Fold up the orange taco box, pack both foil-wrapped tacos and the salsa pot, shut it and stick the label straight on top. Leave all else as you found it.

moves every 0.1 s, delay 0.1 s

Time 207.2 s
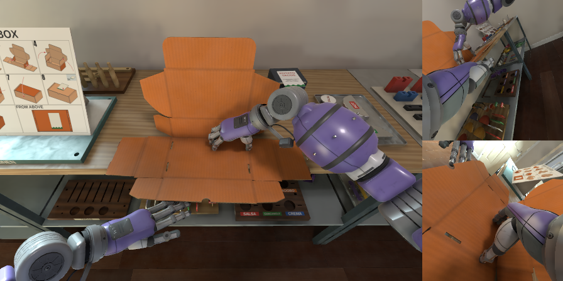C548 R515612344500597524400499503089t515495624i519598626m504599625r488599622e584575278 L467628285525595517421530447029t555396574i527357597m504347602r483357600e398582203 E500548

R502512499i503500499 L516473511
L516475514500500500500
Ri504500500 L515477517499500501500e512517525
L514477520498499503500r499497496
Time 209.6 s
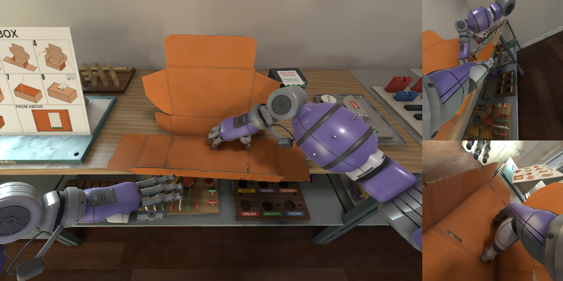C548 R515611344500597524400499503082t513499626i518597625m504596625r488592622e584575278 L459611290519598510412521458029t555396574i527357597m504347602r479354596e392579215 E500548

Rt502496499i503499500 L485500493498507503500r502501501
Rt502498499i503498500 L496501499
Rt502502500i503496501m500499500
Rt502500500i503497501 L500501501499500500500
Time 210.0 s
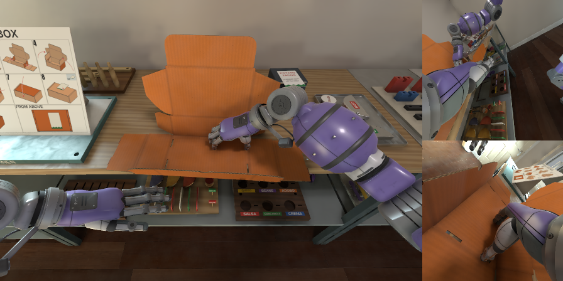C548 R515611344500597524400499503083t513499625i518597625m504596625r488592622e584575278 L453611287516598507407518467029t555396574i527357597m504347602r482355598e387572214 E500548

Rt502499500i503498501
Rt502498500m500501500
Lt503502501i499501501
Lt519519511i498509510m500506506r501502502
Lt522547530i496521519m500517515r502511510
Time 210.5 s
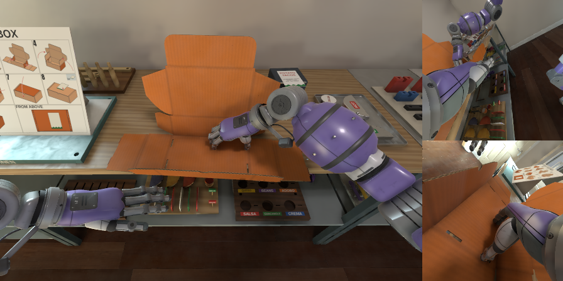C548 R515611344500597524400499503083t513499625i518597625m504596625r488592622e584575278 L453611286516598506407518467030t556397574i527357597m504347602r482355598e387572214 E500548

Lt501575544i495530523m499533520r503517514
Lt457590540i496528517m499534514r504527519
Lt445572523i498518509m500529509r503523513
Lt454542505m500515503
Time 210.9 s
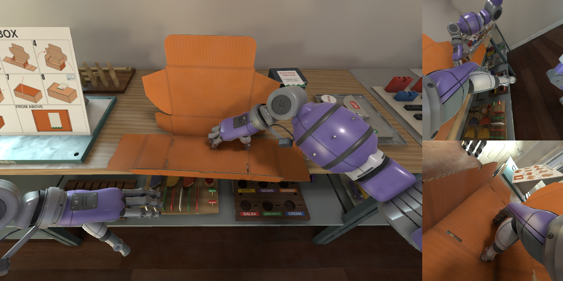C548 R515611344500597524400499503083t513499625i518597625m504596625r488592622e584575278 L453611286516598506407518467071t563468619i522386621m504378622r485373612e387572214 E500548

L500500501t478520497r501511504
Lt489508497
Rt502497500 Lm500501500
Ri503499501 L493493506500496500500
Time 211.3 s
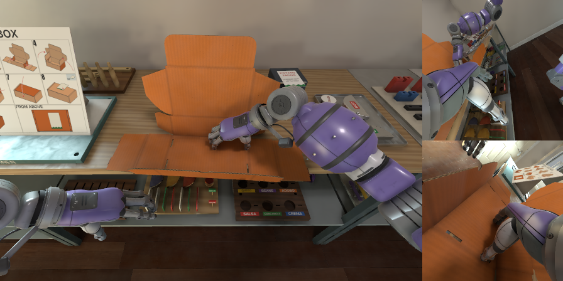C548 R515611344500597524400499503083t513499625i518597625m504596625r488592622e584575278 L453611286516598506407518467096t518511624i521394624m504393625r487392621e387572214 E500548

Rt502496499 L482480516499490501500t499501500
Rt502497499 L474471524499485502500
Rt502501500i503496501m500499500 L471468528499482502500
L473472533497478503500
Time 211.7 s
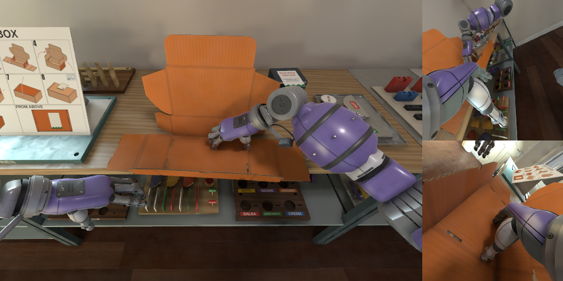C548 R515611344500597524400499503083t513499626i518597625m504597625r488592622e584575278 L446604292514599507412516455096t515513623i521394624m504393625r487393622e385569215 E500548

Rt502500500i503497500 L477477542495474504500
Rt502498500i503498501 L483484547494472505500
Rm500501500 L487491547494472505500
Rt502497500i503499501 L490496547494473506500e509510545
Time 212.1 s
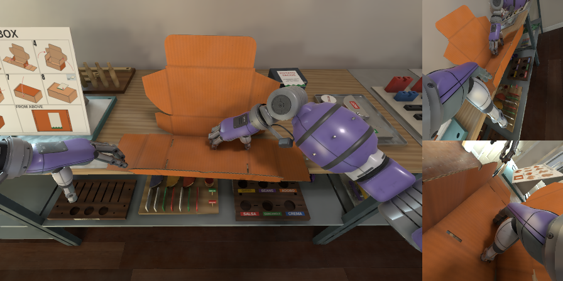C548 R515611344500597524400499503083t513499625i518597625m504596625r488592622e584575278 L436594307507600505432508427096t515513623i521394624m504393625r487393622e380561226 E500548

Rt502496499 L495502549494476505500e523529550
Rt502498499i503498500 L501507552494479504500e530530554
Rt502502500i503496501m500498500 L505513552495485503500
L509518551497490502500
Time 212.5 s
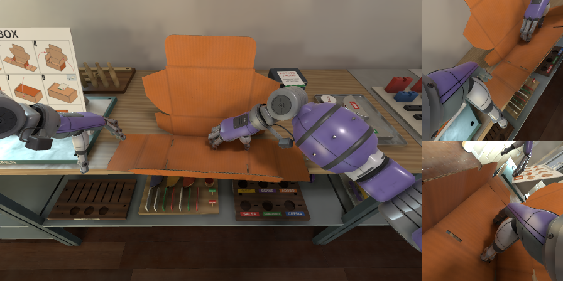C548 R515612344500597524400499503083t513499625i518597625m504597625r488592622e584575278 L433594327500600496462497408096t515512623i521394624m504394625r487393622e387568246 E500548

Rt502501501i503497501m500499500 L511521550497493502500
Rt502499500 L511522546497494502500
Rt502498500i503498500m500501500 L508524532498496501500
Rt502497499 L505526515500498501500
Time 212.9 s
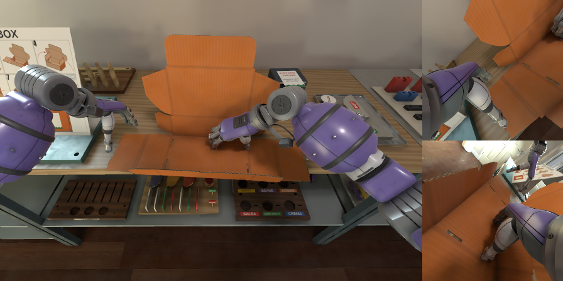C548 R515611344500597524400499503082t513499626i518597625m504595625r488592622e584575278 L436601347498600490475490404096t515512623i521394624m504394625r487393622e400573264 E500548

Rt502497499m500501500 L502523500
Rt502496499i503499501m500501500 L501517491
L500511486
L499505484
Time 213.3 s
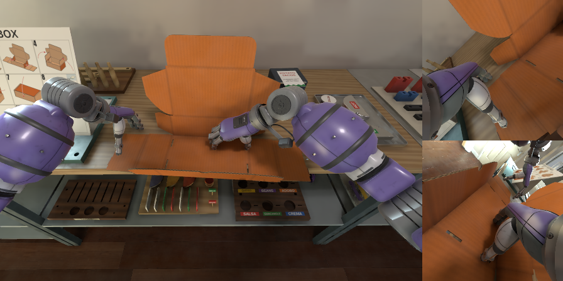C548 R515611344500597524400499503083t513498625i518597625m504596625r488592622e584575278 L437610349497599490477490403096t515512623i521394624m504394625r487393622e403576264 E500548

L499502484
L499501484
Rt502496500 L500502489
L500500496m502506501
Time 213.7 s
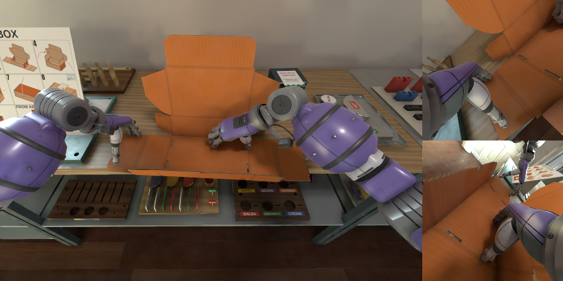C548 R515611344499597524400499503083t513498625i518597625m504596625r488592622e584575278 L437610342497600491477491403096t515512623i521394624m503389624r487393622e400577258 E500548

L501492502m502507502
Rt502496499 L501483506m502508502
Rt502500500i502498501m500499500 L502477508m502508502
Rt502502500i502496501 L501477508m500501500
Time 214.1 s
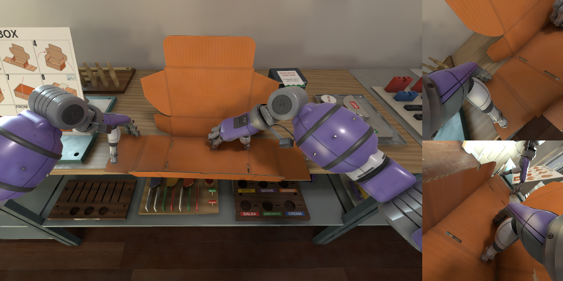C548 R515611344499597524400498502082t513499626i519596625m504596625r488592622e584575278 L437607342497600491477490403096t515512623i521394624m504394625r487393622e399576259 E500548

Rt502500500i502497500 L500485506m500498499
Rt502499500 L500495503
Rt502498500i502498500m500501500
Rt502497500
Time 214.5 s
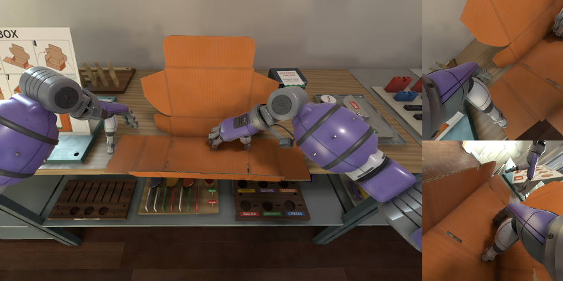C548 R515611344499597524400499503082t513499625i519597625m504596625r488592622e584575278 L437600344497600491477490403096t515512623i521394624m504394625r487393622e400573263 E500548

Ri502499501
Rt502496499
L500501502
Rt502498500i502498501 L500502503
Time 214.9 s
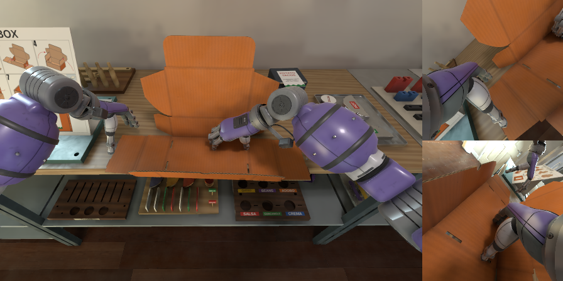C548 R515611344499597524400498503082t513499626i519597625m504596625r488592622e584575278 L437600344497600491477490403096t515512623i521394624m504394625r487393622e400573263 E500548

hold
Rt502497499
Rt502498499
Rt502502500i502496501m500498500
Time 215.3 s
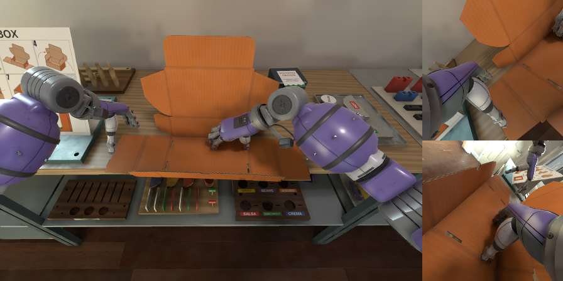C548 R515611344499597524400498503082t513499626i519597625m504596625r488592622e584575278 L437601344497600491477490403096t515512623i521394624m504394625r487393622e400574263 E500548

R501506500498503497500t502502501i502497501m500499500r500501500 L500504505
R498492500498507498500t502497500i502501500m500503500r500506501 L500512514499498500500
R495478494495512496500t503491498i502505500m500509500r500512500 L501518517
R493468484490517489500t501489497i501510498m500510500r500510500 L501519510500499500500
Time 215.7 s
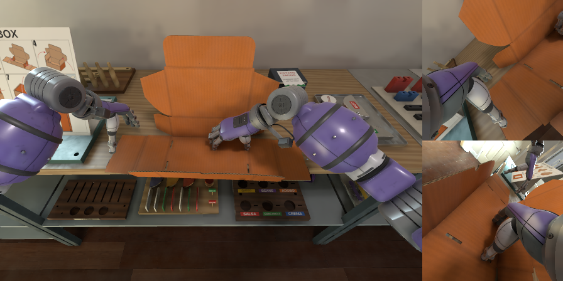C548 R514611343501597522400499507082t514499626i520596626m504596625r488593622e584575278 L437603347497599490478490403096t515512623i521394624m504394625r487393622e401574264 E500548

R492468475486521483500m500507500r500509499 L500517500
R490471472484524482500 L500515492
R490478474484527486500 L499509488
R489486478486530492500 L499505486
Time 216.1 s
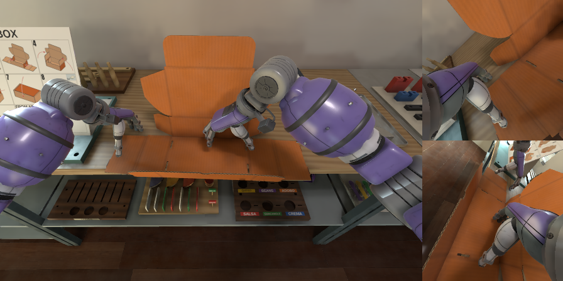C548 R512598334524597502408522533096t515489623i521605624m504606625r487606622e579568285 L437610348498599490478489403096t515512623i521394624m505394625r487393622e403576263 E500548

R487492481489532498500e487499506 L500502486
R486496482492534502500 L500501486m499501501
R486498484493534504500e495505499 L500501489
R486499484494534504500e498501500
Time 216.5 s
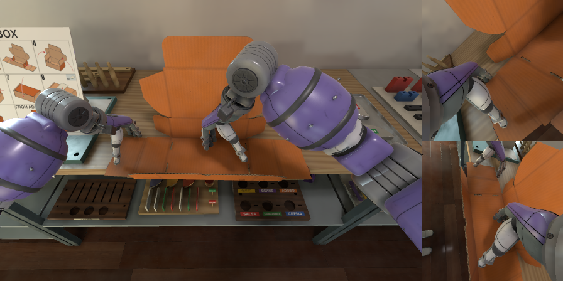C548 R507593324523594475433534565096t515488623i521606624m504606625r487607621e573567289 L437611342498600491479490403096t515512623i521394624m504393625r487393622e400577258 E500548

R489499487495528503500e501496502 L499497499t500495501i500509501m500507500r500505500
R495499493497515502500 L499486503t500490501m500512500r500511500
L500476506i500508501m500512500r500511500
R500500500 L501473507t500493500i500505500m500505500r500504500
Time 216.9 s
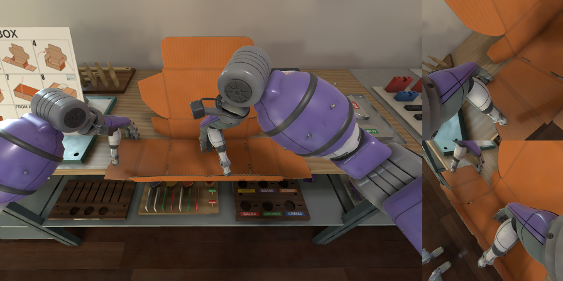C548 R502592318507592462459537584096t515488623i521606624m504606625r487607621e573567289 L437608341498599490479490403092t515507624i521401625m504399625r487399622e399576258 E500548

L501478505t500496500r500503500
L500489503t500485501i500510501m500504500
L500497501t500499500i500501500m500502500
Li500499500
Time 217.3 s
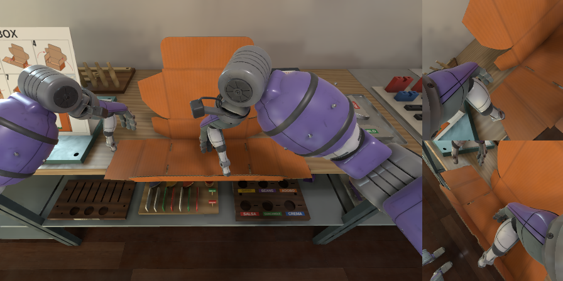C548 R502592318507592462460537584096t515488623i521606624m504606625r487607621e573567289 L437600343498599490479490403077t515498624i521408625m504405625r487405622e400573262 E500548

hold
hold
hold
L500500499
hold
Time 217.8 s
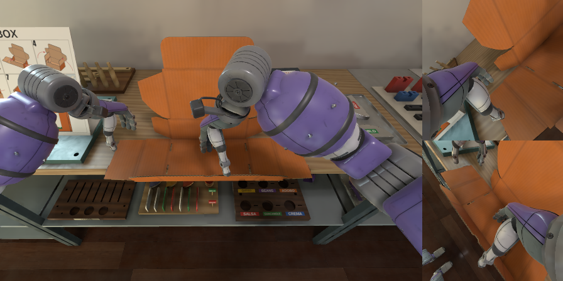C548 R502592318507592462459537583096t515488623i521606624m504606625r487607621e573567289 L437600343498599490478490403078t515499624i521407625m504407625r487406622e400573262 E500548

hold
hold
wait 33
R501511497504502501500 L499487489503502492500t500495500i500503500m500503500r500503500
R502522495507503503500 L499473478507504484500t500490500i500509500m500509500r500508500
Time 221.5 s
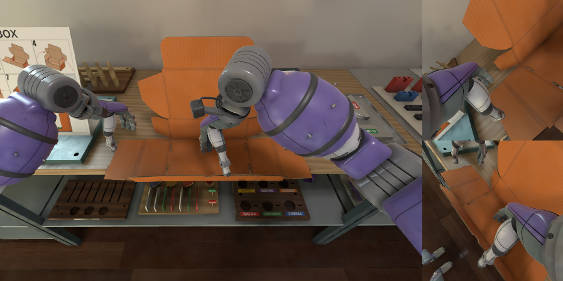C548 R502593318506592463460537584096t515488623i521606624m504606625r487607621e573567289 L437599343499599490478490403078t515499624i521407625m504407625r487406622e399573262 E500548

R501527493509503504500 L500466472509505480500t500487500i500512500m500512500r500511500
R501526494509503504500 L501467472508505480500t500487500i500512500m500512500r500511500
R501523495506502503500 L505475475505505481500t500499500i500501500m500501500
R501520496503501502500 L510482477503504483500t501490499i500505499m500502499r500507500
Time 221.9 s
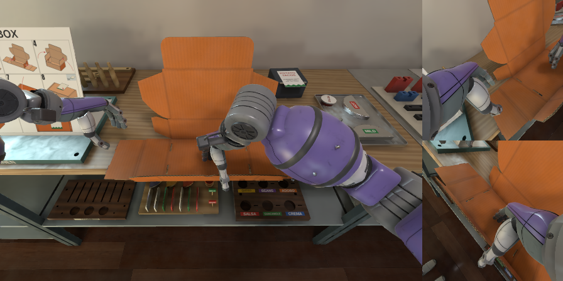C548 R502604316500596474462524589096t515488623i521606624m504606625r487607621e578574282 L438586332525597501471509405051t515486624i521420626m504419625r487418622e391572249 E500548

R502517497 L514491480501504487500t500501500i500503500m500502500r500502500
R502514498501499500500 L517498482499504490500t500497500i500505500m500505500r500504500
R504511499500493499500 L519503484498504490500t500499501m500504501
R507510501498487499500 L519504485498504491500t500495500i500503500m500501500
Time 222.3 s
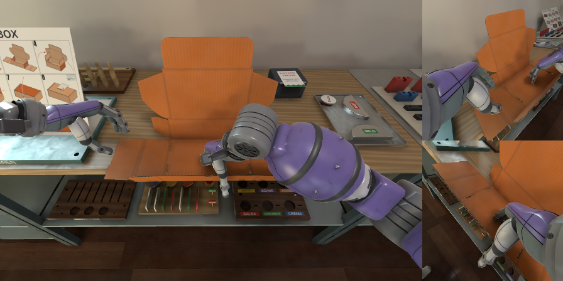C548 R503608316499598478461519590096t515488623i521606624m504605624r487607621e581577278 L445583324542591500468515406046t515484624i521423625m504422625r487423622e389574240 E500548

R508509502496484499500m500502501 L520504486498503491500t501480496i500511498m500505499
R509508503496483498500m499503501 L520504485497503491500t500496500i500503500m500502500
R509508503496483498500 L520504485497504491500t500505500i500498500
R510508503496483498500m499504502 L519504486498504492500t499511502i500494501
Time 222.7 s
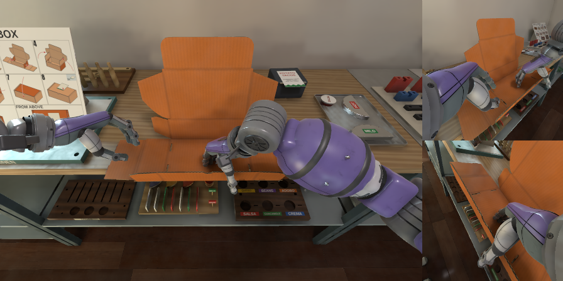C548 R506609318504598480441519579096t515488623i521606624m505604624r487607621e584575278 L454584317554584495466517408030t516473623i521430625m504425625r487424622e392578236 E500548

R510508503496483498500 L512503492499502495500
R510509503496484498500m499504502
R507509502496490498500m499504501
Rm499503501
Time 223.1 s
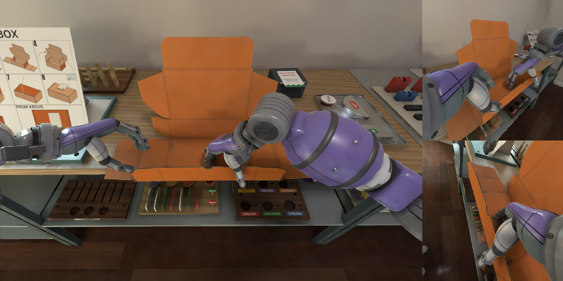C548 R509608319508598482425518564096t515488623i521606624m504606625r487607621e587572278 L458584314559581493464518408042t515482625i521425625m504425625r487424622e394581233 E500548

hold
Rt499500499
Rt499501499
hold
Rt500503501
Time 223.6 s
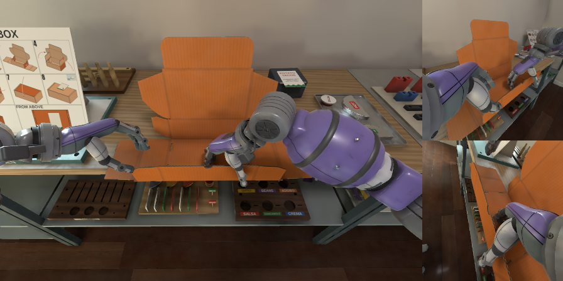C548 R509608319508598482424518562096t515488622i521606624m504606625r487607621e587572278 L458584314559581493464518408042t515482625i521425625m504425625r487424622e394581233 E500548

Rt500504502 L500501502
hold
Rm498503501
Rt500502500
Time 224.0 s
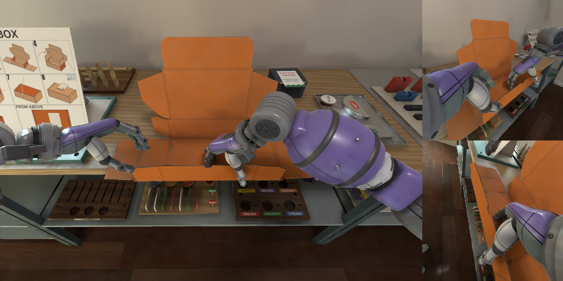C548 R509608319508598482424518562096t516492624i521606624m504607625r487607621e587572278 L458585314559581493464518408042t515482625i521425625m504425625r487424622e394581233 E500548

Rt500501500
hold
hold
hold
hold
hold
hold
Rm498503500
hold
hold
hold
hold
Rm498503501
Rt499500500
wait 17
Rm498503501
hold
hold
hold
hold
hold
hold
hold
hold
hold
hold
hold
hold
hold
hold
hold
hold
Rt500500499
hold
hold
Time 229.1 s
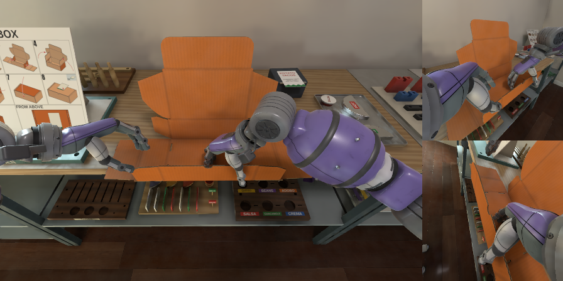C548 R509608319508598482424518562096t516492623i521606624m504606625r487607621e588572278 L458585314559581493464518408042t515482625i521425625m504425625r487424622e394581233 E500548

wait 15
Rt499500500
hold
hold
hold
hold
hold
hold
L500516503
L499532504
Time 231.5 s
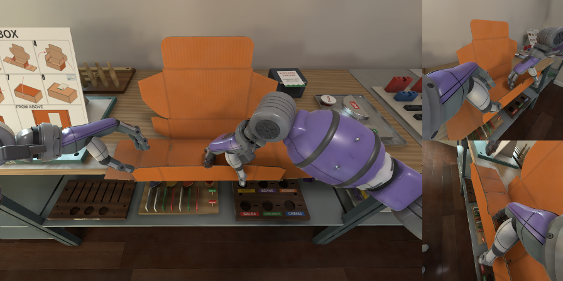C548 R509608319508598482424518562096t516492623i521606624m504606625r487607621e588572278 L458585314559581493464518408042t515482625i521425625m504425625r487424622e394581234 E500548

Rm498503500 L498538504500499502500
L497534505500498505500
L497529507500497507500
L496525509501496508500
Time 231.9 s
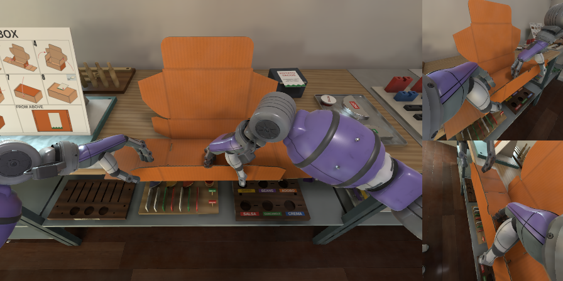C548 R509608319508598482424518562096t516492623i521606624m504607625r487607621e588572278 L457598315556582494465517408042t515482625i521425625m504425625r487424622e396585230 E500548

L496518516500495507500
L497511523499494506500
L500504528499493504500
Rm498503501 L503501529498492504500
